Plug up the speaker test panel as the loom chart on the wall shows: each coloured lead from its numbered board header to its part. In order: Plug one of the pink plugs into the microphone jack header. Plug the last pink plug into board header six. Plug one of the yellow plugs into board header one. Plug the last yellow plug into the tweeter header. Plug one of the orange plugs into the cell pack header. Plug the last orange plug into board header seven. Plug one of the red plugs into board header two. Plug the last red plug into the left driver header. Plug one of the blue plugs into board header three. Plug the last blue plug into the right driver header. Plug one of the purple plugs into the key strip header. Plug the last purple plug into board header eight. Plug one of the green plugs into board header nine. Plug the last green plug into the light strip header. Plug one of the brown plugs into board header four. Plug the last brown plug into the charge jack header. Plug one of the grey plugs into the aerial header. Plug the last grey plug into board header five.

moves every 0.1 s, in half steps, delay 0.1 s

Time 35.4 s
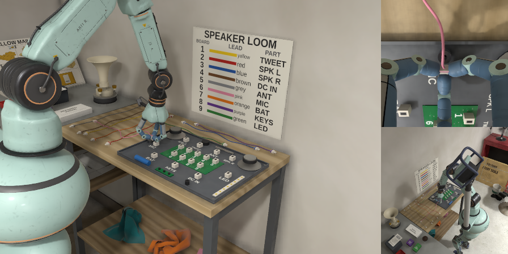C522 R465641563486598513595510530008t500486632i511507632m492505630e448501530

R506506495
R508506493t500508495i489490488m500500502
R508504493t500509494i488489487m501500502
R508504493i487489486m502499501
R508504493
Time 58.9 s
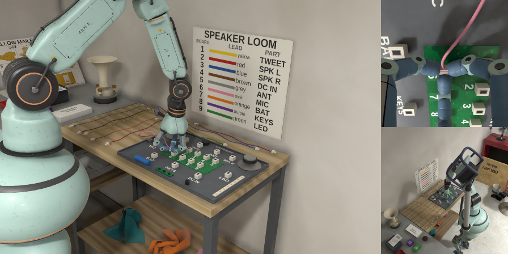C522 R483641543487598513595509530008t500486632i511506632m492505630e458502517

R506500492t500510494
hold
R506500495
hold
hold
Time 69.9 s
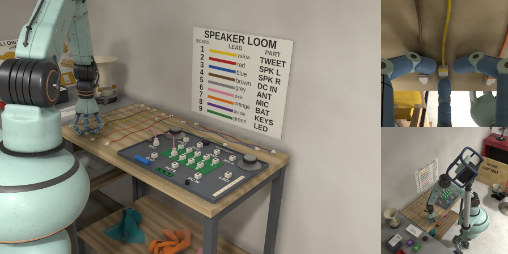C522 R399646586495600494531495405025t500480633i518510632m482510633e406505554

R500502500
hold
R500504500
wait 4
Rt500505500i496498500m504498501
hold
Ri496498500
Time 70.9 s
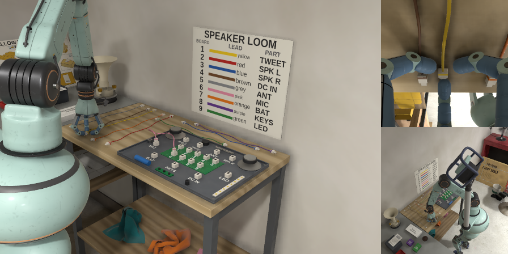C522 R399646586495600494531496405021t500482633i517509632m483509632e406505554

R501502502t500504500i496498500m504498501
Rt500499500i496498501
Ri496498500m504498500
Ri500501500m504498501
Ri501501499m504498500
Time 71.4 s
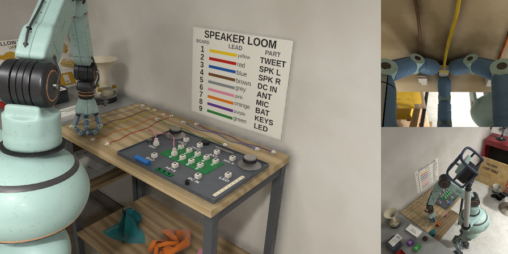C522 R399646586495600494531496405014t500483633i512507633m488507632e406505554

Rt500501499i498499499m500500501
Rt500505497i493495496m504498497
Rt500509495i488493492m508495494
Rt500510494i486492490m511493491
Rt500507496i489493492m506496496
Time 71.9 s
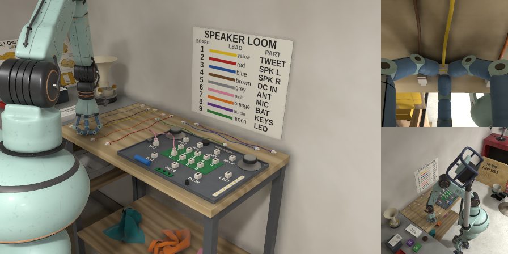C522 R399646586495600494531496405008t500485631i510507632m492505629e406505554

Rt500506497i491494493m504498498
hold
hold
R500484500
R500466500500498500500
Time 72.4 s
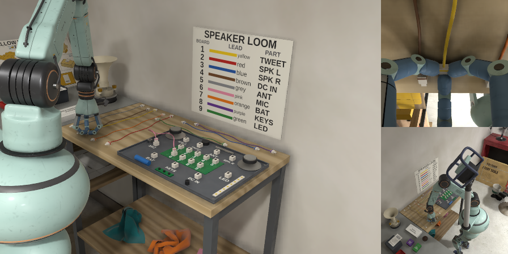C522 R399646586495600494531496405008t500485632i509507632m492505629e406504553

R504448502500496500500
R508434506500492500500
R519416516500478500500i492493492m504498498
R530404522502462499500t500506496i491492492
R538398528502450499500t500507495i490491490m505497497
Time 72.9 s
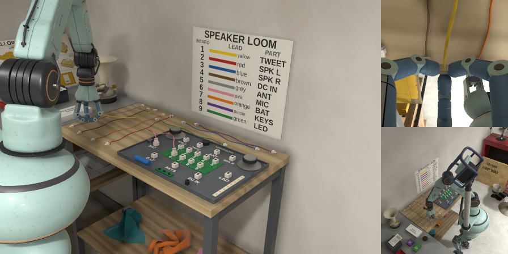C522 R402628589496600494543497410008t500486632i510507632m492505630e406493542

R544396533502444499500t500508494i488491489m507497496
R550398539502442499500t500509494i488490488
R555400542502440499500m507496496
R561408545502442499500
R565414550502442499500
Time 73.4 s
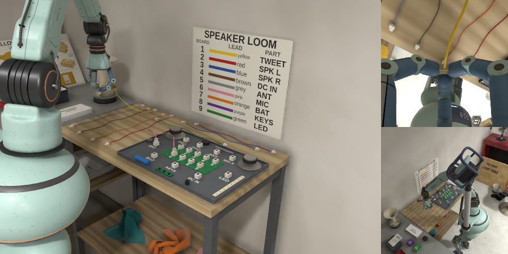C522 R416600599499600496583498445007t500486632i510506632m492505629e410486532

R570420553503442500500
R574428555503442500500
R578434559503442500500
R582438564503442500500
R585440564501442502500
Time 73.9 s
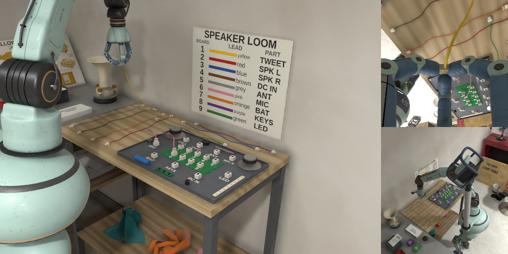C522 R436579614500600498600500497007t500486632i510506632m492505630e417491537

R582442561501446502500
R573440556502462499500i487490487m506497497
R560440548502480499500
R543444534500492500500
R528448523
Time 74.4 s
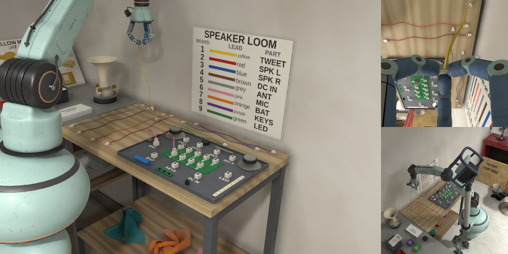C522 R455561629500600499595501532007t500486632i510506632m492505630e426507550

R512460511
R500472500
R486484481t500507495i489490489m504498499
R473496463t500506496i491491490m502500500
R467498452i490491490m502499500
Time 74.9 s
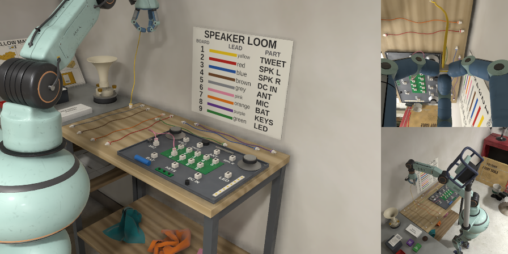C522 R456553629500600499595501532007t500486632i510506632m492505630e425503547

R465498451t500507495i489490489m504498499
R465500454t500509494i488489487m505498498
R465500454i487489486
R467498452
R468498454
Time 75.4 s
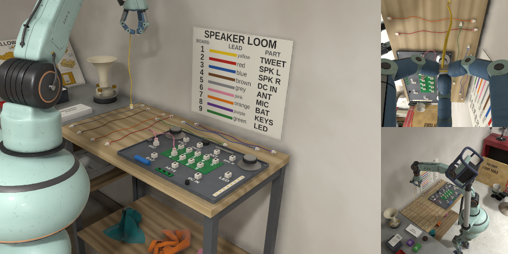C522 R446553615500600500595500532007t500485632i510506632m492505630e418487532

R467498452
R468498454t500508495i489490488m503499499
R474498464t500509494i488489487m505498498
R482500476t500508495i489490488m503499500
R491500487t500507495i490490489m502500500
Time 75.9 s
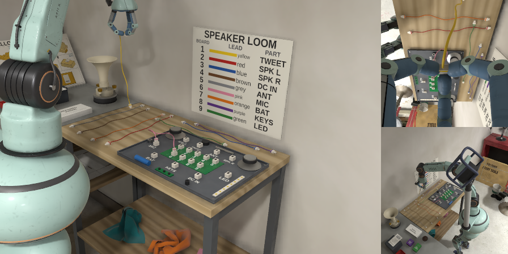C522 R438553603500600500595500532007t500485632i510506632m492505630e413480521

Rt500506496m501500501
hold
hold
R503514497
R506532495
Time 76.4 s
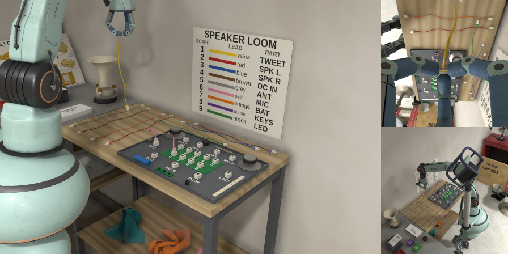C522 R438553602500600499595500532008t500485632i510506632m492504630e413480520

R515546487
R527552476
R541552462
R555550450t500508495i489489488m503499500
R562544443t500507495i490490488m501500500
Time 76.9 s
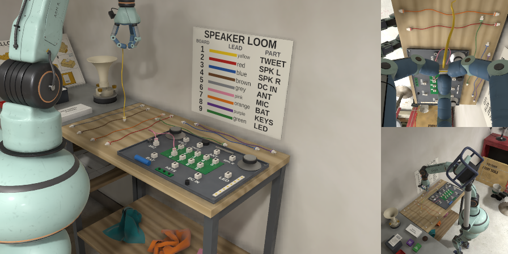C522 R445566596500600499595501532008t500485632i510506632m492504630e416479518

R565542441t500508495i489489487m503499500
R563544445t500507495i490490488m501500500
R562548446t500508495i489489487m503499500
R560554448503500500500t500509494i487488486m504499499
R558560447504500502500i487488485m505498499
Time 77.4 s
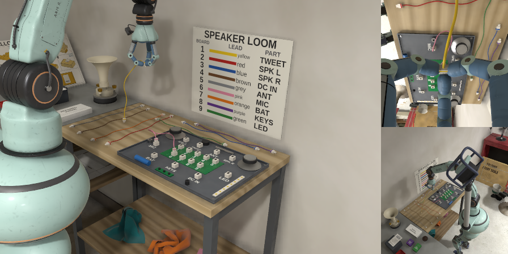C522 R463579580499600500595501532007t500485632i510506632m492504630e422479514

R553564451504500505500t500508494i488489486m503499499
R550568454505502506500t500509494i487488485m504498499
R548572458505502506500t500508494i488489486m503499500
R547576459507502505500t500509494i487488485m504499499
R542580460507502505500
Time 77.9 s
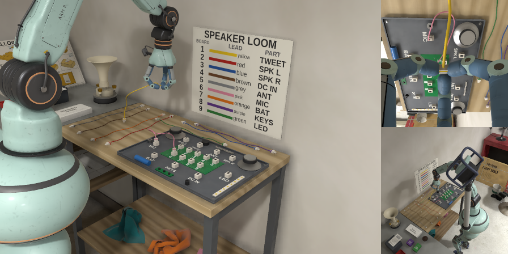C522 R476598568493600505595505531007t500485632i510506632m492504630e433484516

R538580464507502505500
R533580468505502506500
R532578470505502506500
R529570475505500503500
R523558480504500502500
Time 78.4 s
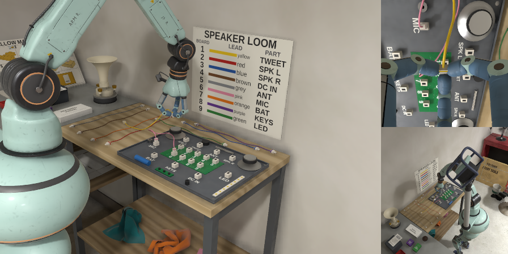C522 R486620559488599511595509530007t500485632i510506632m493504630e448494519

R515540487
R511528491t500506496i490491489m500501501
R506514495
hold
Ri490490489
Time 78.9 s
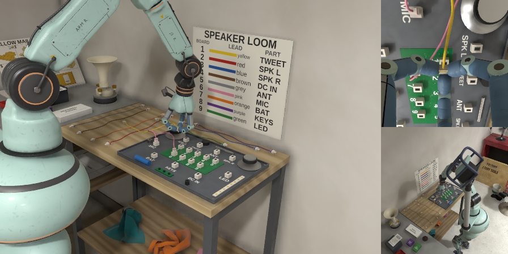C522 R490628556487598512595509530008t500485632i510506632m492505630e453498519

hold
R498502501
R497516503
R494534505
R495544507
